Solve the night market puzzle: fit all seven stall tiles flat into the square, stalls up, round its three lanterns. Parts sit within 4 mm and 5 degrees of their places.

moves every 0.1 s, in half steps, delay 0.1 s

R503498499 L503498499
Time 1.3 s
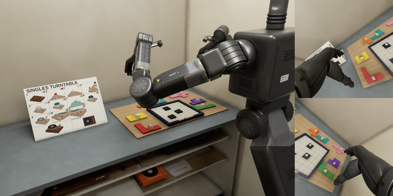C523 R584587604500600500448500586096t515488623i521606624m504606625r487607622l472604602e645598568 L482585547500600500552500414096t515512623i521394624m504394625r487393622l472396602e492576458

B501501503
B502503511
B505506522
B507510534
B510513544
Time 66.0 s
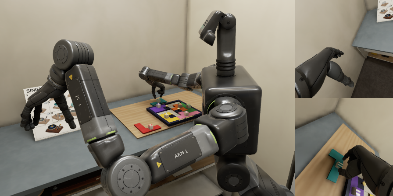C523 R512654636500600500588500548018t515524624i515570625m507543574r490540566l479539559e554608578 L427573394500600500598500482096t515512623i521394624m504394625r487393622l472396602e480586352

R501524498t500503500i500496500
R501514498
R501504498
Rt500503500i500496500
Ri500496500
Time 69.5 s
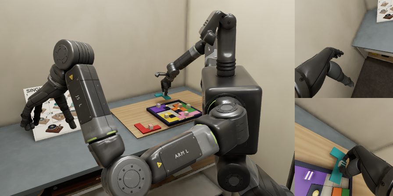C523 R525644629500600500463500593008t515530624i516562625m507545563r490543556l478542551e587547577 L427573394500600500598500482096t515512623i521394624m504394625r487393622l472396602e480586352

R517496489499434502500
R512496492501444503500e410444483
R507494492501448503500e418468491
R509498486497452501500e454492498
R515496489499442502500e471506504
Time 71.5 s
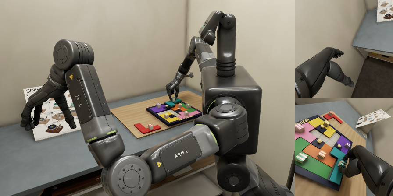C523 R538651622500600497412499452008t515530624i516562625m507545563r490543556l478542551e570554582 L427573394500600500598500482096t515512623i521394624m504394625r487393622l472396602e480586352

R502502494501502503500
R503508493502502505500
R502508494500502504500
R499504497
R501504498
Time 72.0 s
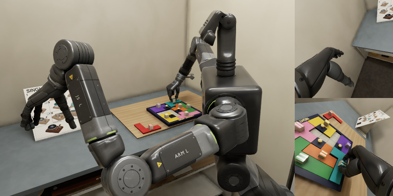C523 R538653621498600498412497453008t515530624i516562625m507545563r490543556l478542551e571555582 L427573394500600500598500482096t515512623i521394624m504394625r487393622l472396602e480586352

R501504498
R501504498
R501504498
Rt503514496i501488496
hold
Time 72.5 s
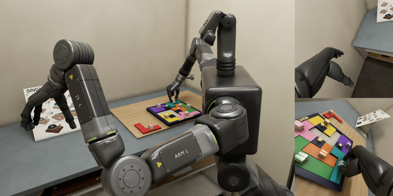C523 R538654621498600498412497453008t515530624i516562625m507545563r490543556l478542551e572556582 L427573394500600500598500482096t515512623i521394624m504394625r487393622l472396602e480586352

hold
R501494496
R501488496
R501488496
hold
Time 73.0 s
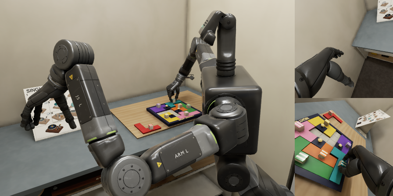C523 R538654621498600498412497453008t516530624i515562625m507545563r490543556l478542551e571555582 L427573394500600500598500482096t515512623i521394624m504394625r487393622l472396602e480586352

hold
hold
R499494497502494501500
R498492499503488503500
R500494500503490503500
R501498498
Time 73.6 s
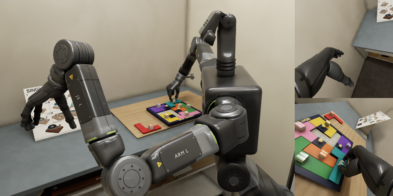C523 R538653621497600499414497449008t517530624i515562625m507545563r490543556l478542551e572555582 L427573394500600500598500482096t515512623i521394624m504394625r487393622l472396602e480586352

R501502496
R501504498
R501504498
R501504498
R501504498t500514496
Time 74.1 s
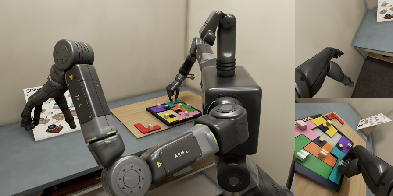C523 R538654621497600499415497448008t517530624i515562625m507545563r490543556l478542551e572556582 L427573394500600500598500482096t515512623i521394624m504394625r487393622l472396602e480586352

R501504498
hold
hold
hold
R501500498
R501502498
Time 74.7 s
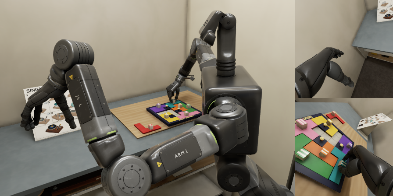C523 R538655621497600499415497448008t516530624i515562625m507545563r490543556l478542551e572557582 L427573394500600500598500482096t515512623i521394624m504394625r487393622l472396602e480586352

R501504498
R501504498t500510497i501491497
Rt500504499i500497499
R501500498t500499500i500501500
Rt500499500i500501500
Rt500498500i500501500
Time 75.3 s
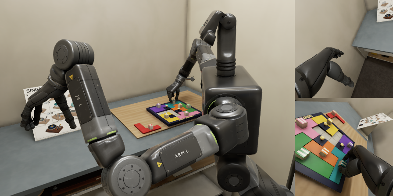C523 R538656621497600499415497448010t516529624i515563625m507545563r490543556l478542551e572558583 L427573394500600500598500482096t515512623i521394624m504394625r487393622l472396602e480586352

R501496498t500498500i500502500
R501492498t500498500i500502500
R501484498t500496500i500505500m500499504r500499502l500499502
R499476497m500499506r500498506l500498505
R499462497m499500507r500499505l500499504
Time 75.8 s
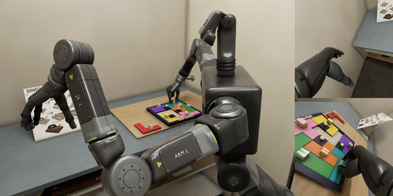C523 R538655621497600499415497448015t515526624i515567625m507544564r490543556l478541551e572557582 L427573394500600500598500482096t515512623i521394624m504394625r487393622l472396602e480586352

R496456492500498500500i500502500m499500506r500499502
R487458472500486500500i500501500m500500502r500500502l500500502
R474468445500472500500m500500502
R455482415501454498500m500500502e463460484
R443492391501442498500r500500502l501500502
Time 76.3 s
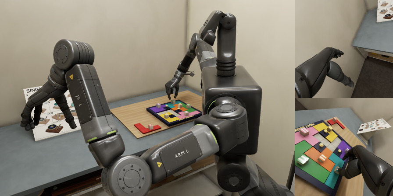C523 R535647616497600499420497441018t515524624i515571625m506543571r490541562l478540557e570549580 L427573394500600500598500482096t515512623i521394624m504394625r487393622l472396602e480586352

R437496378501434498500m500500502
R436496375500432500500r500500502
R436496374500432500500l500500501e438472477
R436498374500434500500r500499501l500499501e428474471
R438496376501434498500
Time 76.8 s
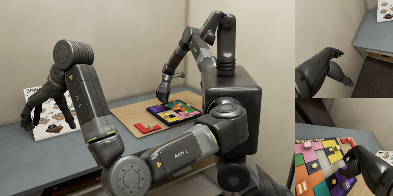C523 R518646583499600499469498405018t515524624i515571625m506543574r490541565l479540559e553538573 L427573394500600500598500482096t515512623i521394624m504394625r487393622l472396602e480586352

R436498374500434500500r500499501e428488469
R435496371500432500500e443502481
R438498374500434500500e454518491
R444496387502438501500e455524494
R452498405501448503500e455528494
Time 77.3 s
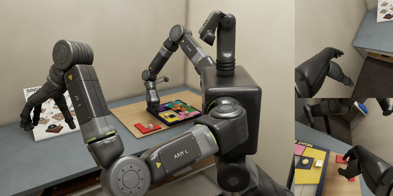C523 R504646555501600500522499402018t515524624i515571625m506543574r490540566l479539560e540538568 L427573393500600500598500482096t515512623i521394624m504394625r487393622l472396602e480586352

R466506436499466502500e468530501
R483516466497484501500e482534508
R495522490499494502500e490528509
R500522500
R502514501
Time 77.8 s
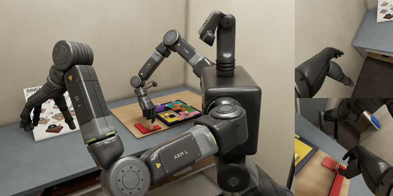C523 R496649540500600500548500412018t515524624i515571625m506543574r490540566l479539560e533545568 L427573393501600500598499482096t515512623i521394624m504394625r487393622l472396602e480586352

hold
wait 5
R502498501
hold
hold
R502512501
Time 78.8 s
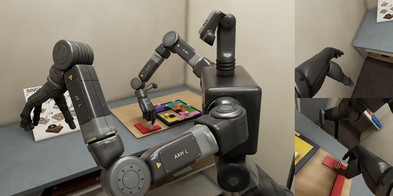C523 R496651540500600500548500412018t515524624i515571625m506543574r490540566l479539560e532546568 L427573393500600500598500482096t515512623i521394624m504394625r487393622l472396602e480586352

R502524501t500501500i500498500
R503532499t500503500i500497500
R503530499t500501500i500499500
R500522500500500500500t500503500i500496500
R500512500i500496500
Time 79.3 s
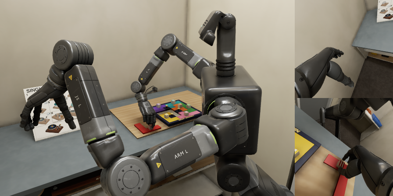C523 R496658540500600500548500412016t516525624i515569625m506543574r490540566l479539560e529551568 L427573393500600500598500482096t515512623i521394624m504394625r487393622l472396602e480586352

Rt500503500i500496500
R503500499t500503500i500496500
Rt499503500i500496500
Rt499503500i500495500
Rt500502500i500497499
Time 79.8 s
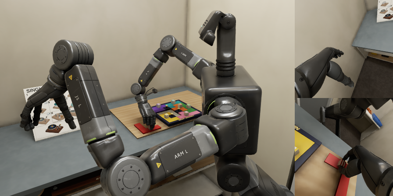C523 R496659540500600500548500412010t515529624i516564626m506543574r490540566l479539560e529551568 L427573393500600500598500482096t515512623i521394624m504394625r487393622l472396602e480586352

Rt501507498i501492497m500500498r500501498l500501498
Rt502513496i502488495m500500497r500500497l501500497
R503490499i502488496m500500497l501501497
R503472499t501514496i502488496m500500497r500500497l501501497
R502450501500502500500m500500497r500500497
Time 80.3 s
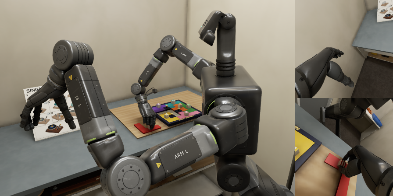C523 R496659540500600500548500412008t516530624i516562625m506543571r491540563l479539557e529551568 L427573393501600500598499482096t515512623i521394624m504394625r487393622l472396602e480586352

R503432503500504500500m500500497l500500498
R507432509500518500500m500500497r499500497l500500498
R512450519500538500500
R518472532500558500500m500500497r500501497l500501498
R522488543499574502500
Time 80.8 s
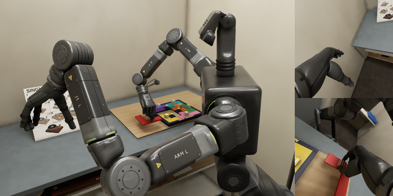C523 R497645542500600500536500407008t515530624i516562625m507544567r490540559l479540553e539543570 L427573393500600500598500482096t515512623i521394624m504394625r487393622l472396602e480586352

R525496546499584502500
R527498547500588500500t502513496m500501498r499501499l500501499
R525498546502588501500
R524498545502588501500
R524498545502586501500r500501499
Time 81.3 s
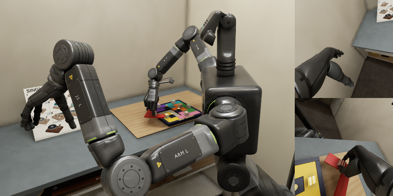C523 R503644554499600500466500406008t516530624i516562625m507545563r490541557l478542551e562541576 L427573394500600500598500482096t515512623i521394624m504394625r487393622l472396602e480586352

R525498546502586501500
R527498548503588499500
R527498547503588499500
R525496548503588499500
R524498545503588499500
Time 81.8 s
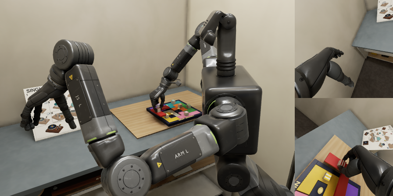C523 R509644566500600502410501457008t516530624i516562625m507545563r490542556l478542551e578536573 L427573394500600500598500482096t515512623i521394624m504394625r487393622l472396602e480586352

R525498548503588499500
R525498548503586499500
R523496547503586499500
R523498547503586499500
R524498545503586499500
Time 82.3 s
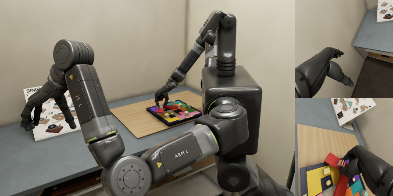C523 R515644578502600502405501532008t516530624i516562625m507545563r490542556l478542551e586534571 L427573394500600500598500482096t515512623i521394624m504394625r487393622l472396602e480586352

R523498547501586498500e487506506
R519500539501574498500e480506507
R514502531501556498500
R508512518501534498500
R504526508503516499500
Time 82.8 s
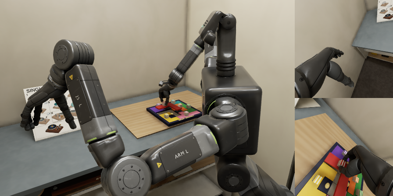C523 R520644589504600500446502584008t516530624i516562625m507545563r490542556l478542551e584536572 L427573394500600500598500482096t515512623i521394624m504394625r487393622l472396602e480586352

R502536501
R500534500
R500522500500500500500
hold
R501500498
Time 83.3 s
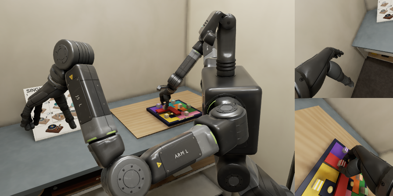C523 R521652590504600500453502588008t516530624i516562625m507545563r490542556l478542551e583545577 L427573394500600500598500482096t515512623i521394624m504394625r487393622l472396602e480586352

hold
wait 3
R499496497
hold
hold
hold
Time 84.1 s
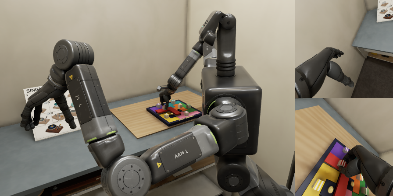C523 R521652590504600500452502588008t516530624i516562625m507545563r490542556l478542551e583545577 L427573394500600500598500482096t515512623i521394624m504394625r487393622l472396602e480586352

R502504501
R502508501503498499500
R503508499
R501504498
R501504498
R500504500
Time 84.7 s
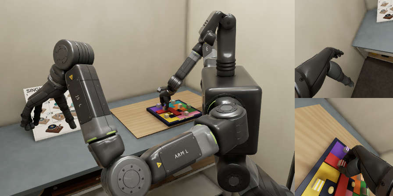C523 R521653590505600501452501588008t516530624i516562625m507545563r490542556l478542551e583547578 L427573394500600500598500482096t515512623i521394624m504394625r487393622l472396602e480586352

R500504500
R500504500
R501502498
hold
hold
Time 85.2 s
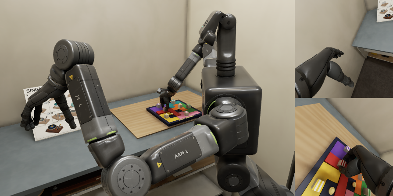C523 R521655590505600501452501588008t516530624i516562625m507545563r490542556l478542551e583548578 L427573394500600500598500482096t515512623i521394624m504394625r487393622l472396602e480586352

hold
R499500497506500496500
R498502495509500493500
R498506495508500495500
R499506497t501510498i501491498r500501500
R499506497t501503499i501497499r500501500
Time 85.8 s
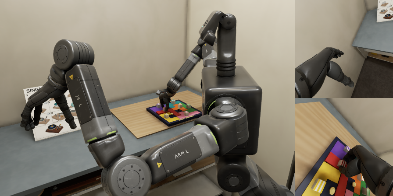C523 R521655590508600506452498588008t515530624i516562625m507545563r490542556l478542551e582551580 L427573394500600500598500482096t515512623i521394624m504394625r487393622l472396602e480586352

R501506498t500499500i500501500r500499500
Rt500499500r500499500
R501500498t500498500i500501500
R501496498t500498500i500502500
R501492498t501498500
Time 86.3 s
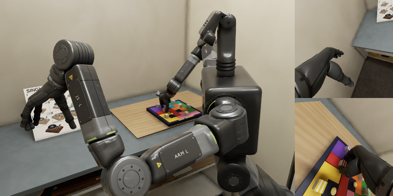C523 R521656590508600506452499588012t515528624i516564625m507545563r490542556l478542551e582552580 L427573394500600500598500482096t515512623i521394624m504394625r487393622l472396602e480586352

R501484498t501497500i500504500m500499502r500500502l500499501
R501472498t500497500i500504500m500499506r500500504l500498503
R500458500r500499503l501497504
R503446503500496500500t499497500i499504500m500500506r500499506l501499505e500438472
R516434515499488502500t500492500i500508500m500500505
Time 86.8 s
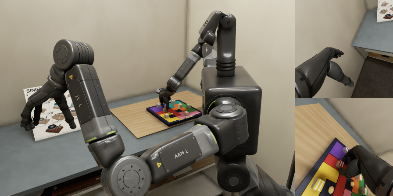C523 R521652590508600506452499588017t516524624i516569625m507543568r490541560l478540554e583547578 L427573394500600500598500482096t515512623i521394624m504394625r487393622l472396602e480586352

R531428526497476503500m500500502r500500504l500500503
R550422544493462506500i500504500m500500503
R564420556493452506500r500500502l500500502
R571420561492450505500
R563430554492454505500
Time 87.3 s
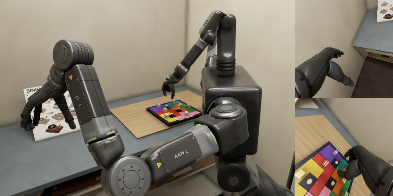C523 R530634598503600504432499573028t515517624i515577625m507543574r490541565l478539559e591525562 L427573394500600500598500482096t515512623i521394624m504394625r487393622l472396602e480586352

R542450537494466504500
R523472519495480502500
R507488505
hold
R499498497500500500500
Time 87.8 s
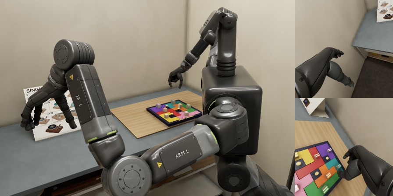C523 R540623607500600500416500554028t515517624i515577625m507543574r490541566l478539560e593518554 L427573394500600500598500482096t515512623i521394624m504394625r487393622l472396602e480586352

hold
hold
hold
hold
hold
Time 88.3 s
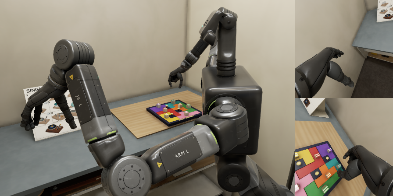C523 R540623607500600500416500554028t515517624i515577625m507543574r490541566l478539560e593518554 L427573394500600500598500482096t515512623i521394624m504394625r487393622l472396602e480586352

hold
hold
hold
hold
hold
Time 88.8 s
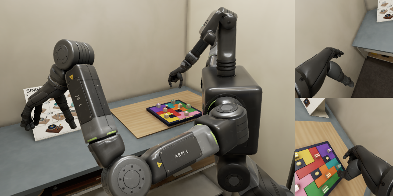C523 R539623607500600500416500554028t515517624i515577625m507543574r490541566l478539560e593518554 L427573394500600500598500482096t515512623i521394624m504394625r487393622l472396602e480586352

done
